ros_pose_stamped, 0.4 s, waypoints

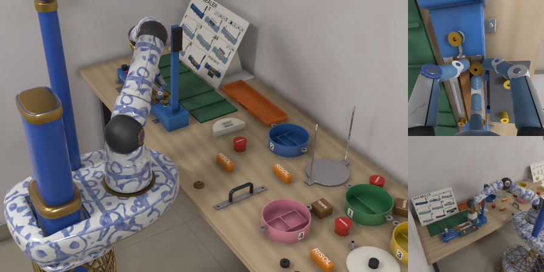R 374 463 74, 11 -13 -98, -81 57 -17, 24, tips 0 -20 146, 18 10 147, -17 10 147. Base. Camera -443 -1284 1245, 42 70 -58, 86 -51 0
pose: {position: {x: 0.3735, y: 0.4628, z: 0.0739}, orientation: {x: -0.457, y: 0.885, z: -0.086, w: 0.019}}
gripper: {position: 0.0242}
thumb: {thumb_x: 0.0000, thumb_y: -0.0202, thumb_z: 0.1464}
index: {index_x: 0.0176, index_y: 0.0099, index_z: 0.1466}
middle: {middle_x: -0.0171, middle_y: 0.0102, middle_z: 0.1467}
base: {forward: 0.0000, left: 0.0000, turn_left: 0.000}

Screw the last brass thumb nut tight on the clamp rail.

pose: {position: {x: 0.3740, y: 0.4630, z: 0.0743}, orientation: {x: -0.355, y: 0.931, z: -0.083, w: 0.031}}
gripper: {position: 0.0110}
thumb: {thumb_x: 0.0000, thumb_y: -0.0133, thumb_z: 0.1465}
index: {index_x: 0.0107, index_y: 0.0062, index_z: 0.1468}
middle: {middle_x: -0.0107, middle_y: 0.0059, middle_z: 0.1468}
base: {forward: 0.0001, left: -0.0002, turn_left: 0.000}
